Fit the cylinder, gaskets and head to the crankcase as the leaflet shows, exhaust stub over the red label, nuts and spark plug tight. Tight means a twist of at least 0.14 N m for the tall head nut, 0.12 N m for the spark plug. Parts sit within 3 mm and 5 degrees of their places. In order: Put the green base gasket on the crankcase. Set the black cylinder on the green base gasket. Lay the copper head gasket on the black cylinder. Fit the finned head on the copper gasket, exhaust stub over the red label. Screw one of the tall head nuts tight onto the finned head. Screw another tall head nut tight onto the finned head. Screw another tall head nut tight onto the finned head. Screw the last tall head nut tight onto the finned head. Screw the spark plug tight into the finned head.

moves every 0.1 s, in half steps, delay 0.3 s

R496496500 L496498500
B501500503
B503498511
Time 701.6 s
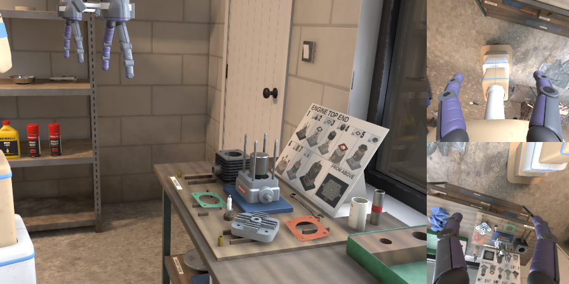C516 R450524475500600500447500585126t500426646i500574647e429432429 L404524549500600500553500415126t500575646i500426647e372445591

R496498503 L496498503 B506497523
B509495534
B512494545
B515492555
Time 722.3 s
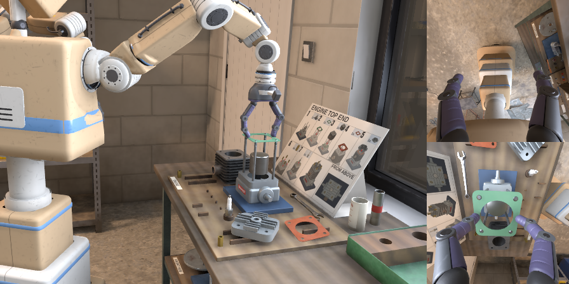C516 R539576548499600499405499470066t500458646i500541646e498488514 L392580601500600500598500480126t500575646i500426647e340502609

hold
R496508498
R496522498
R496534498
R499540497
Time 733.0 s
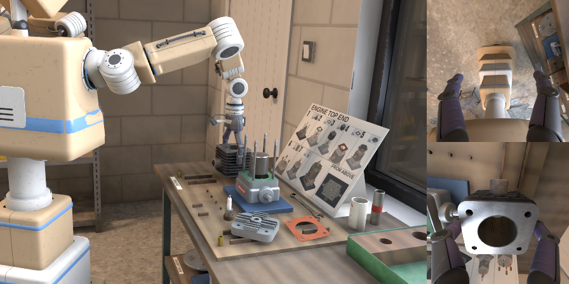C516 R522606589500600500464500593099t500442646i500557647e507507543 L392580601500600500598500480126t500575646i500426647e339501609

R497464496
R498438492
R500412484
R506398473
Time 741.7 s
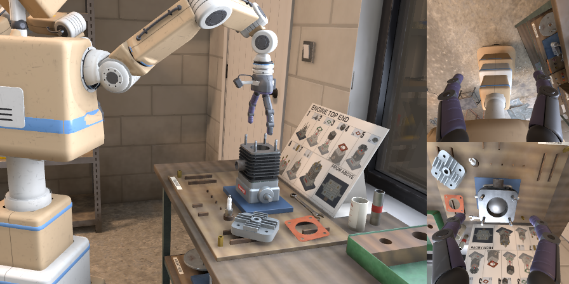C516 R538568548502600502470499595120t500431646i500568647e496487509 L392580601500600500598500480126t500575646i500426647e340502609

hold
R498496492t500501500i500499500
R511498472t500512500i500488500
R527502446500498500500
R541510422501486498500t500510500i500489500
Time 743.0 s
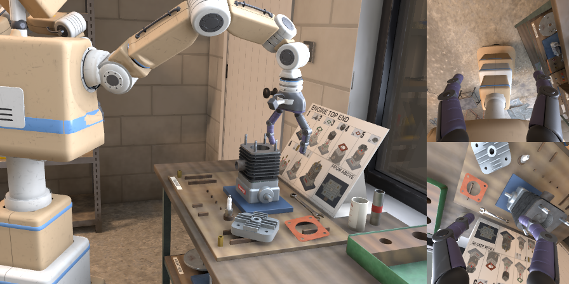C516 R555577519503600507425498566081t500449646i500547647e497492502 L392580601500600500598500480126t500575646i500426647e340502609

R527598455501414482500
R515584472502432485500t500502500
R507564488500454488500
R500536496499476493500
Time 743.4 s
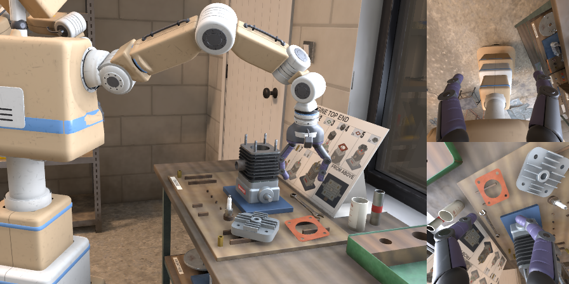C516 R564598504507599513400507500074t500453646i500543647e503507498 L392580601500600500598500480126t500575646i500426647e339502609

R498512499
hold
hold
R496518500
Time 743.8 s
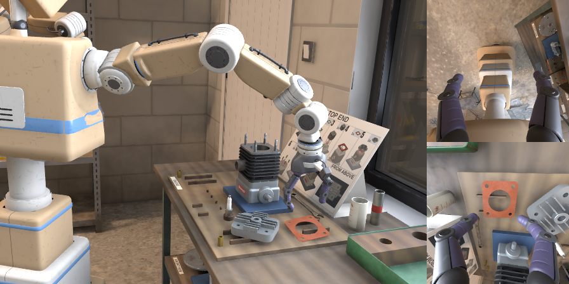C516 R566610501509598516405513472073t500455646i500544647e505513498 L392580601500600500598500480126t500575646i500426647e339502609

R498538499
R498550499
R498548499
R496540500499500497500
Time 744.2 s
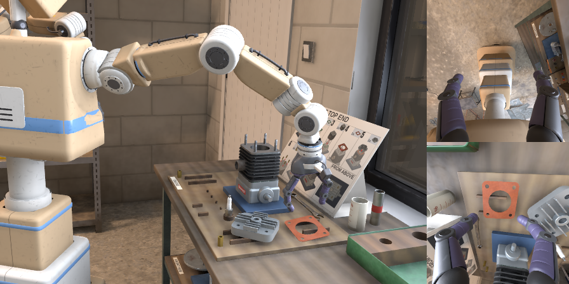C516 R566611501509598515405513472073t500455646i500544647e505514498 L392580601500600500598500480126t500575646i500426647e340502609

R497528501
hold
R496502498
hold
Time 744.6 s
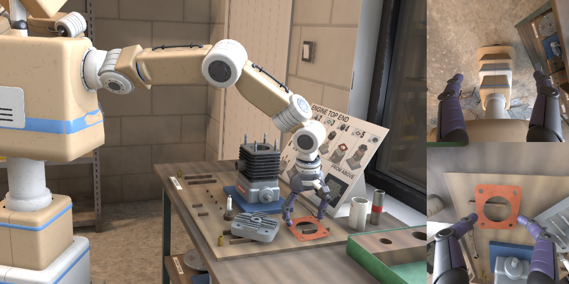C516 R566622501510598515405514472073t500455646i500544647e507522498 L392580601500600500598500480126t500575646i500426647e339502609

hold
hold
R497496501
hold
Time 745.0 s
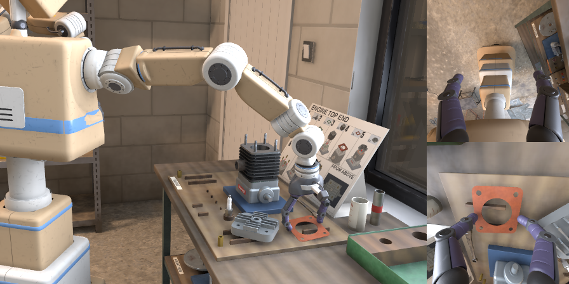C516 R566624502510598515405514472073t500455646i500544647e508523498 L392580601500600500598500480126t500575646i500426647e339502609

hold
R498496499
R498498499
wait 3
Rt500505500i500495500
hold
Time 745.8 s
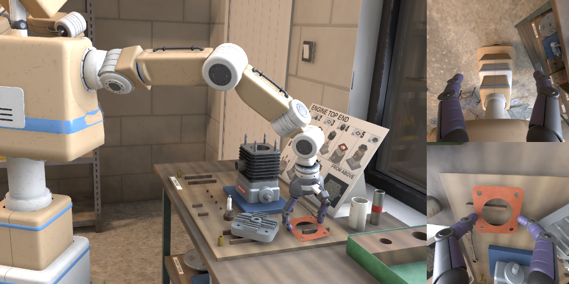C516 R567624502510598515405514472073t500455646i500545647e508523499 L392580601500600500598500480126t500575646i500426647e340502609

Ri500495500
Rt500505500i500495500
Rt500500499i500495500
Rt500501500i500497500
Rt500505499i500492499
R497498501500500500500t500506499i500491499
hold
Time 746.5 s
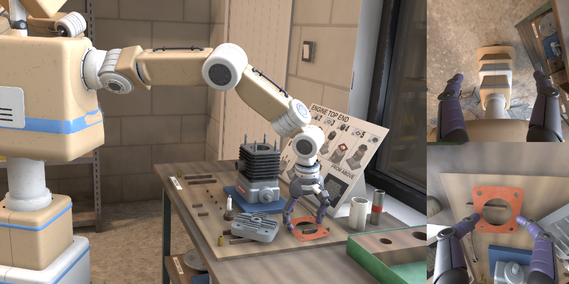C516 R567624502510598515405514472067t500458646i500541647e508523499 L392580601500600500598500480126t500575646i500426647e340502609

Rt500506500
hold
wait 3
R496494500
R496490500
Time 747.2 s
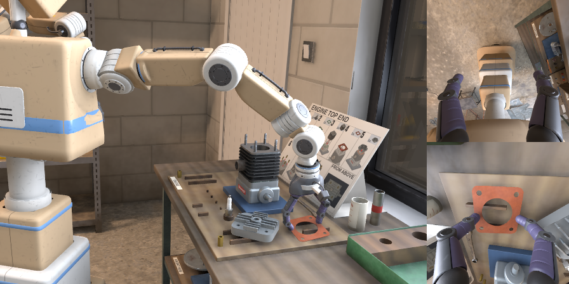C516 R567624502510598515405513472066t500459646i500541646e508523499 L392580601500600500598500480126t500575646i500426647e340502609

R496486498
R497482496
R496478498
R497474501
R497470501
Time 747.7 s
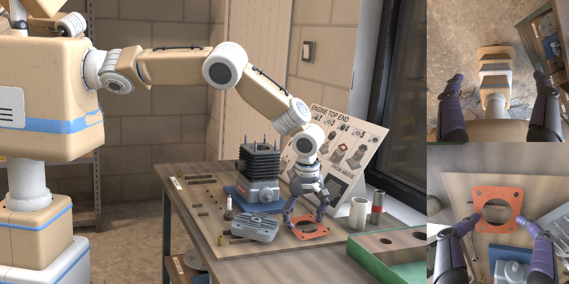C516 R567622502509598515405513472066t500459646i500541646e508522499 L392580601500600500598500480126t500575646i500426647e340502609

R496470498
R496478498
hold
hold
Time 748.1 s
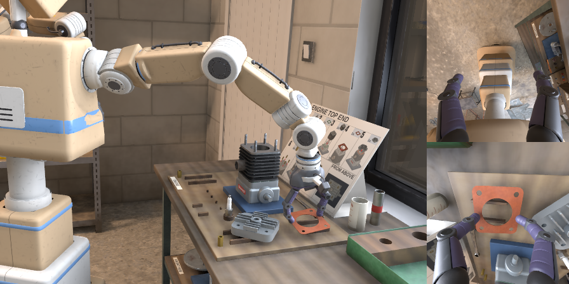C516 R567618502510598515405514472066t500459646i500541646e507519498 L392580601500600500598500480126t500575646i500426647e340502609

hold
R491474509499500502500
R481450522496500503500
R473422536495500502500
R467402548494500503500
